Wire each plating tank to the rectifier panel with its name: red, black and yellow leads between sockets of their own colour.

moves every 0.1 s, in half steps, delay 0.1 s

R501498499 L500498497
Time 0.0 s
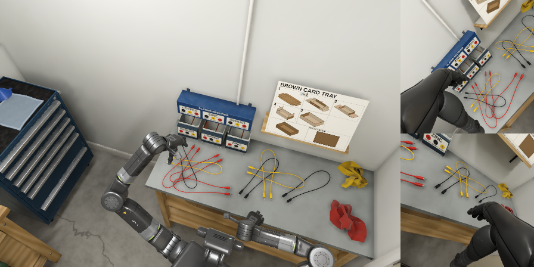C554 R552862370500600500557500582096t515488623i521606624m504606625r487607622l472604602e610808319 L466788427500600500443500418096t515512623i521394624m504394625r487393622l472396602e403790374

R504492496501500501500
R512480492504502504500
R526462487508504512500 L503498497
R539444481512506516500
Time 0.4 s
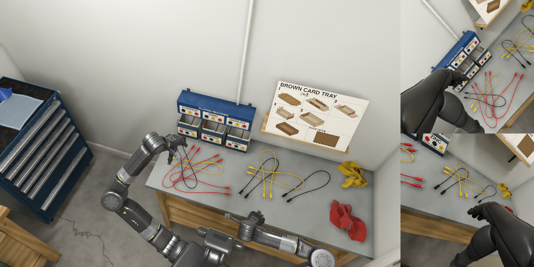C554 R553860370498600501558500581096t515488623i521606624m504606625r487607622l472604602e611808317 L466788427500600500443500418096t515512623i521394624m504394625r487393622l472396602e403790374

R554424476517508522500
R564404469521510527500
R573394467524512530500
R577390463525514531500
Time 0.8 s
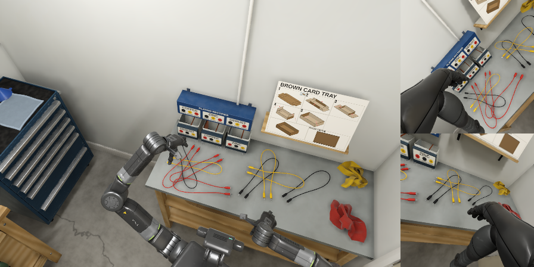C554 R563844366483598514563500578096t515488623i521606624m504606625r487607622l472604602e620810301 L466788427500600500443500418096t515512623i521394624m504394625r487393622l472396602e403790374

R583394463528514534500e528530375
R586398461531514534500e523538372
R596408457536516537500e514552366
R603420453540516539500
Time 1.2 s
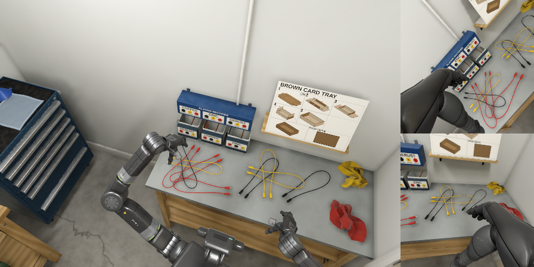C554 R578824359465587534570500572096t515488623i521606624m504606625r487607622l472604602e626815276 L466788427500600500443500418096t515512623i521394624m504394625r487393622l472396602e403790374

R610440452542518541500
R609458453542518538500
R597476459539516532500
R583484463535514527500
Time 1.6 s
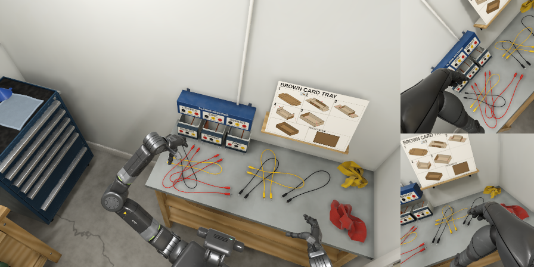C554 R598812351451562561578500563096t515488623i521606624m504606625r487607622l472604602e626829250 L466788426500600500443500418096t515512623i521394624m504394625r487393622l472396602e403790374

R564488472529512523500
R545492481520508517500
R526496490511504509500
hold
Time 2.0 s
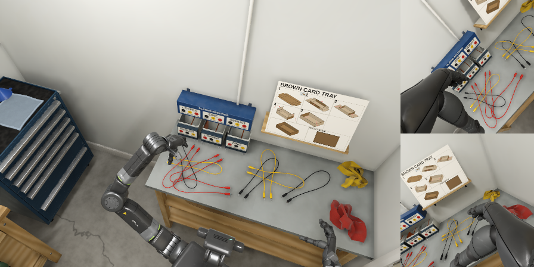C554 R609809346448543574582500558096t515488623i521606624m504606625r487607622l472604602e619836235 L466787426500600500443500418096t515512623i521394624m504394625r487393622l472396602e403790374

hold
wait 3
Lm500502500
Li498500500m500519499r500511501l500502501
Li496500500m500544485r500542494l502524507
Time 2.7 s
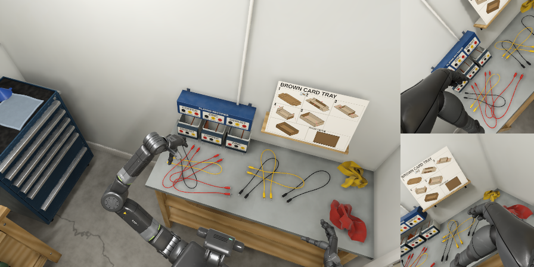C554 R610809346448542574582500557096t515488623i521606624m504606625r487607622l472604602e618837233 L466788426500600500443500418096t515512623i521394624m504394625r487393622l472396602e403790374

Li495500500m501556462r502564467l506554496
Lm502542456r503552448l507562468
Li498500500m502519468r502523454l504539454
Lr501504475l502512462
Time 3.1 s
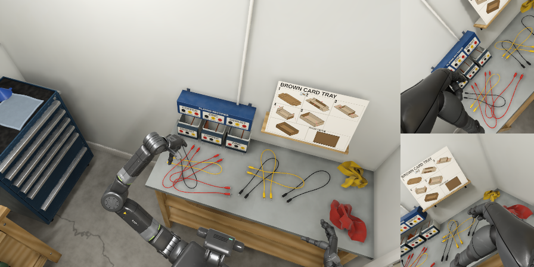C554 R610809346448542574582500558096t515488623i521606624m504606625r487607622l472604602e619837233 L466788426500600500443500418074t515512623i516395624m505452592r489456592l477449599e403790374

Lm501501493
Lm500500495r500501497
Lr500500498l500500498
L497498503501500499500
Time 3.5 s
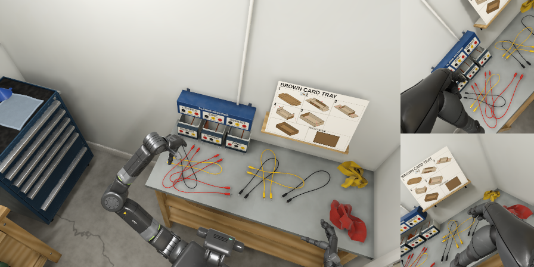C554 R610809346448542574582500558096t515488623i521606624m504606625r487607622l472604602e619837233 L466788426500600500443500418072t515512623i516395624m506456576r490460567l479461561e403790374

L494498505504498499500
L490496507507498496500
L487494509510496493500
L484492512515496489500
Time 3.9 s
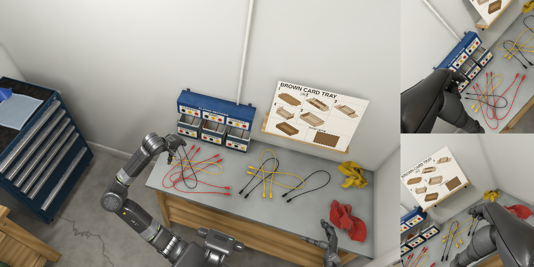C554 R610809346448542574582500558096t515488623i521606624m504606625r487607622l472604602e619837233 L465787427501600502443503418072t515512623i516395624m506456574r490460566l478461560e402791374

L482492513518494490500
L478492514522494488500e474528491
L476488516525494486500e469532490
L478484517526494484500
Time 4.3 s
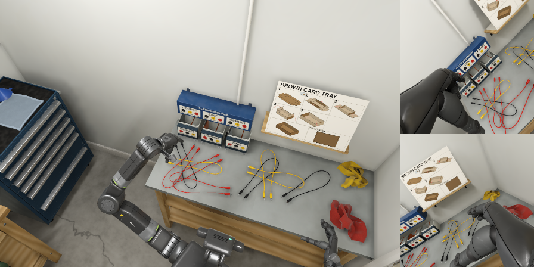C554 R610809346448542574582500558096t515488623i521606624m504606625r487607622l472604602e619837233 L462786430508599514447516417072t515512623i516395624m506456574r490460566l478461560e397796373

L478482517529494482500
R501500501 L479478516534496481500e470554503
L481474515537498478500e472558501
L485468511541498477500e474562504
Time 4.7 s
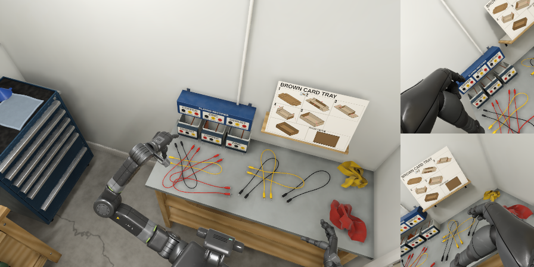C554 R610809346448542574582500558096t515488623i521606624m504606625r487607622l472604602e618837233 L458782434519592533453538420072t515512623i516395624m506456574r490460566l478461560e391805373

L490462507544500477500e479564513
L496454501549502477500e483568520
L499448501558504480500e489568523
L500440506571502493500e496568528
